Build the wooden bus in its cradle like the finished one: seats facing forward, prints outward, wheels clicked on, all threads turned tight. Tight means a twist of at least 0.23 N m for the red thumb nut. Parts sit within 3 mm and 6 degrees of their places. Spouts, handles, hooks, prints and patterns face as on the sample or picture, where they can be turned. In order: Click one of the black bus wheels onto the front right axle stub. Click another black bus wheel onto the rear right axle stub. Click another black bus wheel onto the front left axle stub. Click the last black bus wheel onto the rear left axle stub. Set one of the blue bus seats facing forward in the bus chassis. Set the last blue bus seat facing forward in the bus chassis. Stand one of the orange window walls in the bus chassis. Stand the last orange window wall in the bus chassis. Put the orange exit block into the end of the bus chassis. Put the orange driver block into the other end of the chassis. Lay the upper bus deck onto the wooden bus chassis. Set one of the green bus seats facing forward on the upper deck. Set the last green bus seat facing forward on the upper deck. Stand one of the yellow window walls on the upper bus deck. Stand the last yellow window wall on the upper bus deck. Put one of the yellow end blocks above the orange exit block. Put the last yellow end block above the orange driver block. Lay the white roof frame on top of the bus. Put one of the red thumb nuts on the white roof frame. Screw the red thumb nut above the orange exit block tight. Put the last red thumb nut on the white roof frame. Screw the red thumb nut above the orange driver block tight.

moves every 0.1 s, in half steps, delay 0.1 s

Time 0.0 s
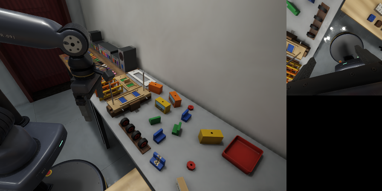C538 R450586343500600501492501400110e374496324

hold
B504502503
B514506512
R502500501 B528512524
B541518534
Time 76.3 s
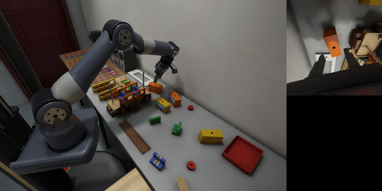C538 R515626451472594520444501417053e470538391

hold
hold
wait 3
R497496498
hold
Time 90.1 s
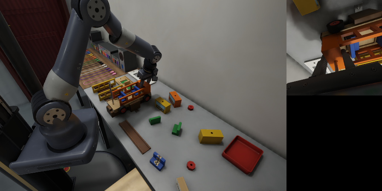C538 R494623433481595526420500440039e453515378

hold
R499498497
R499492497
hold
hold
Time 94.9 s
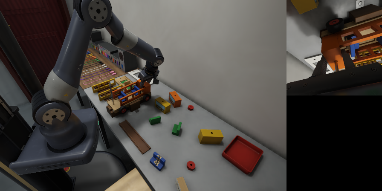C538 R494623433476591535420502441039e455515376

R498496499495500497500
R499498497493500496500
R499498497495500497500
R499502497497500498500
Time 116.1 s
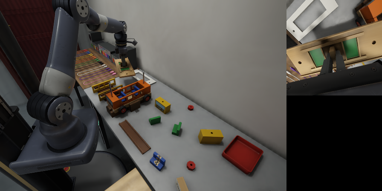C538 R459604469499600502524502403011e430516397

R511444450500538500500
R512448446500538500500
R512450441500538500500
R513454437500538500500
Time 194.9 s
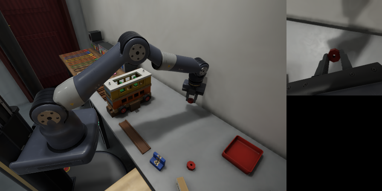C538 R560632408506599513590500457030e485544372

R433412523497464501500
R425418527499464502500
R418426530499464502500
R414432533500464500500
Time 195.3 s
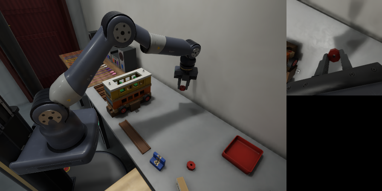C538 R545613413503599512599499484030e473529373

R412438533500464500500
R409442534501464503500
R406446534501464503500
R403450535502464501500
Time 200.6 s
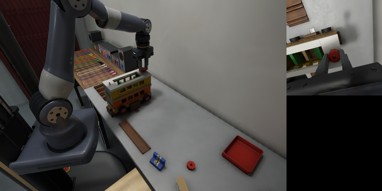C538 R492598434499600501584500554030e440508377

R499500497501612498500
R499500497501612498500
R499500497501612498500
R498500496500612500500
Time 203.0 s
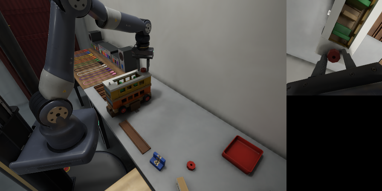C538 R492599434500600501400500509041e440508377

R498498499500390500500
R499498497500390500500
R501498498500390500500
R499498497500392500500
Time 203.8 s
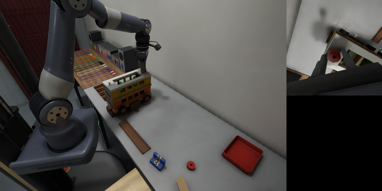C538 R492599434500600501497501400041e440508377

R498498499500392500500
R499500497500392500500
R499498497500392500500
R499498497500390500500
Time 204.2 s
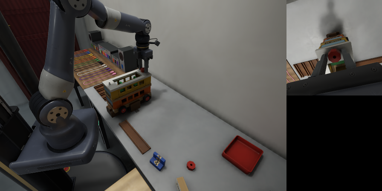C538 R492599434500600501570500429041e439508377

R499498497500390500500
R499500497500390500500
R499498497500392500500
R499498497500392500500
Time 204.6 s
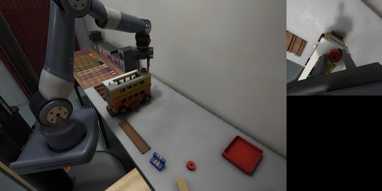C538 R492599434500600501600500503041e440508377

R499498497500390500500
R498500499500390500500
R498500499500392500500
R499498497500392500500
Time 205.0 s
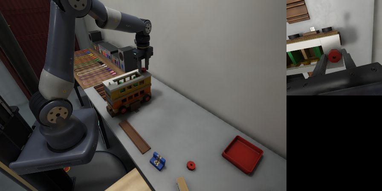C538 R492599434500600501566499575041e440508377

R499498497500392500500
R499498497501390498500
R499498497501392498500
R499498497500396500480
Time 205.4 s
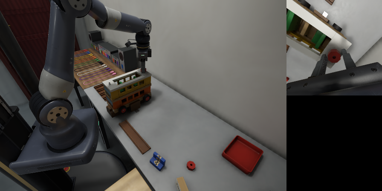C538 R492599434500600501491499600041e440508377

R498498499500428500500
R498498499500464500500
R499498497500488500500
hold
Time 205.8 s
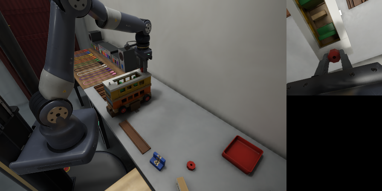C538 R492599434500600501449499586031e440508377

hold
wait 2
R499498497500532500500
R499498497500564500500
R499498497500588500500
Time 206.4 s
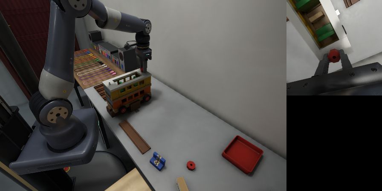C538 R492599434500600501463499593030e440508377

R499498497500604500500
R499498497500612500500
R499498497500610500500
R499498497500612500500
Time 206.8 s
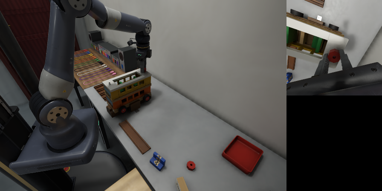C538 R492599434500600501538499592030e440508377

R499498497500612500500
R499498497500612500500
R499498497500612500500
R499498497500612500500
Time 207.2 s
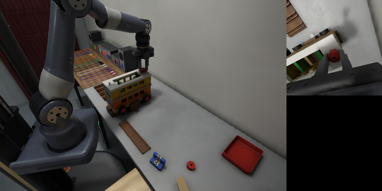C538 R492599434500600501594500534030e440508377

R499498497500612500500
R499498497500610500500
R499498497500612500500
R499498497500614500500
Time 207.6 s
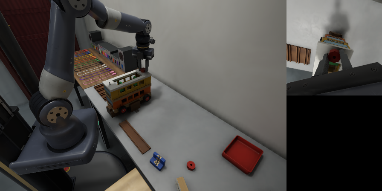C538 R493599434500600501583501444030e440508377

R499498497500612500500
R499498497500612500500
R499498497500614500500
R498498499500612500500
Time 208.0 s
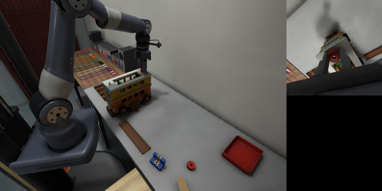C538 R493599434500600501514501401030e440508377

R498498499500612500500
R498498499500612500500
R498498499500612500500
R498498499500612500500
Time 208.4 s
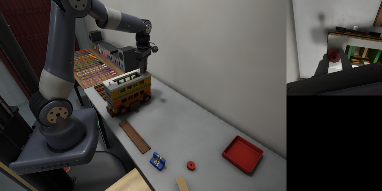C538 R493599434500600501445501417030e440508377

R498498499500614500500
R498498499500610500500
R498498499500610500500
R498498499500612500500
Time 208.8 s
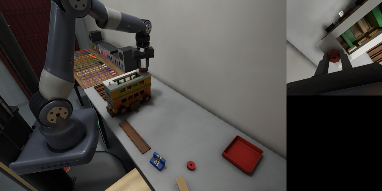C538 R492599434500600501401500485030e440508377

R498498499500606500511
R498498499500574500500
hold
R499500497500468500500
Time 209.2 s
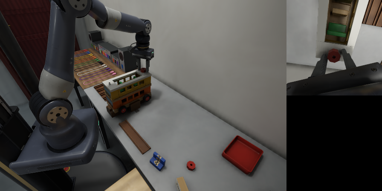C538 R492599434500600501412499547041e440508377

R499500497500418500500
R499498497500396500500
R499498497500390500500
R499498497500390500500
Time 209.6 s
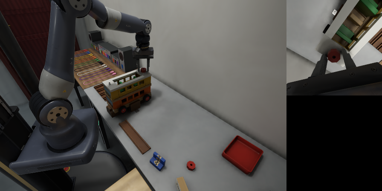C538 R492599434500600501402500479041e440508377

R499498497500392500500
R499498497500390500500
R499500497500390500500
R499500497502392501500
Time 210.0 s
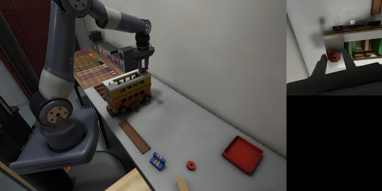C538 R492599434500600501440501420041e440508377

R499498497502392501500
R499498497500392500500
R498498499500392500500
R498498499500390500500
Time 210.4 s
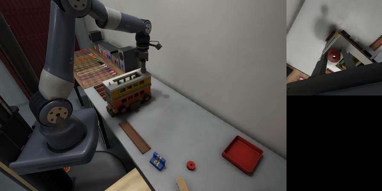C538 R492599434500600501516501401041e440508377

R499498497500390500500
R499498497500390500500
R499500497500392500500
R499500497500392500500
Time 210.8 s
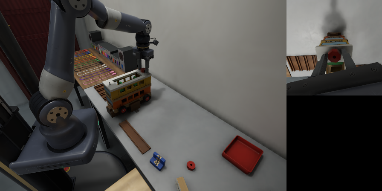C538 R492599434500600501588501453041e440508377

R499498497500390500500
R499498497500390500500
R499498497501392498500
R498498499501392498500
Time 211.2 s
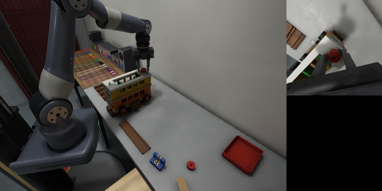C538 R492599434500600501597500523041e440508377

R498498499500392500500
R499498497500392500500
R499498497500390500500
R499498497500390500500
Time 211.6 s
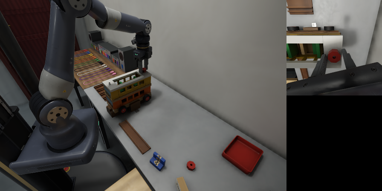C538 R492599434500600501550499586041e440508377

R499500497500392500500
R499500497500392500500
R499498497500398500480
R498498499500430500500
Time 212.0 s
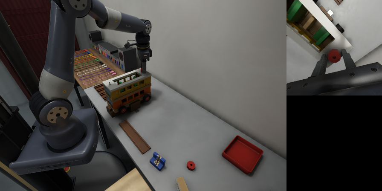C538 R492599434500600501472499596041e440508377

R498498499501464498500
R499498497501486498500
hold
hold
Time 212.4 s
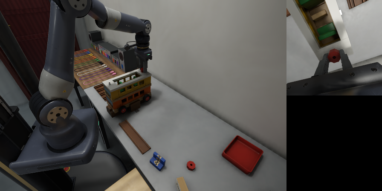C538 R492599434500600501449499586031e440508377

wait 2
R499498497500532500500
R498498499500566500500
R499498497500590500500
R499498497502602501500
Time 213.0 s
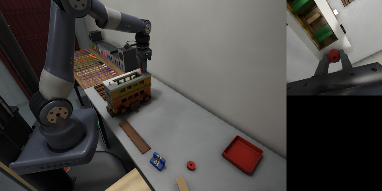C538 R492599434500600501471499596031e440508377

R499498497500610500500
R499498497500612500500
R499498497501614498500
R499498497500612500500
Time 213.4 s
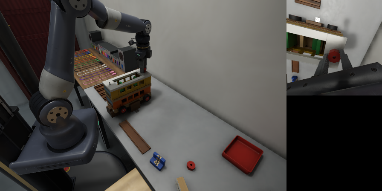C538 R492599434500600501548499588031e440508377

R499498497501612498500
R499498497501612498500
R499500497501612498500
R499500497501610498500
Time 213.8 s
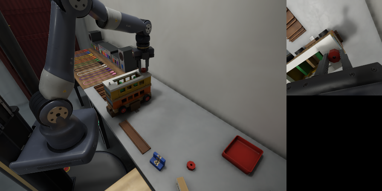C538 R492599434500600501597500523031e440508377

R499500497501612498500
R499500497500612500500
R499500497500612500500
R499500497500612500500
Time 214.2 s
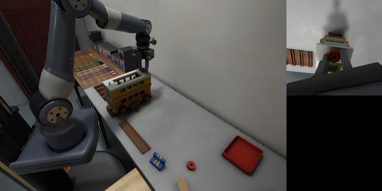C538 R493599434500600501582501443031e440508377

R498500499500612500500
R498500499500612500500
R498500499500612500500
R498500499500612500500
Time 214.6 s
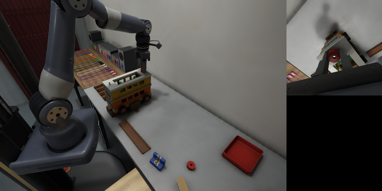C538 R493599434500600501514501401031e440508377

R498500499500612500500
R498500499500612500500
R498500499500612500500
R498500499500614500500
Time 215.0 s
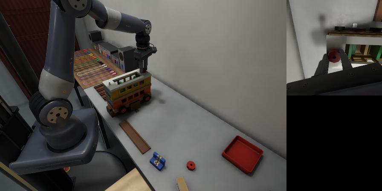C538 R493599434500600501436501423031e440508377

R498500499500612500500
R498500499500612500500
R498500499500610500500
R498500499500606500510
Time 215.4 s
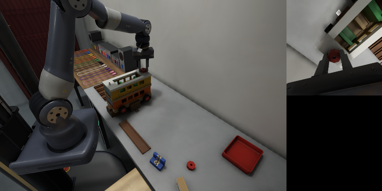C538 R493599434500600501400500497031e440508377

R498500499500572500500
hold
R499498497500468500500
R499498497500418500500
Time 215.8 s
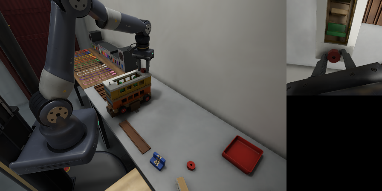C538 R492599434500600501412500548041e440508377

R499498497500394500500
R499498497500392500500
R499498497500390500500
R499498497500390500500
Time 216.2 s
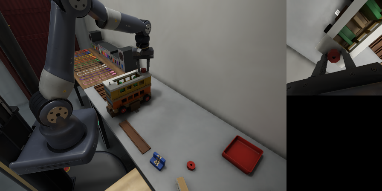C538 R492599434500600501402500480041e440508377

R499498497500390500500
R499498497500392500500
R499498497500392500500
R499498497500392500500
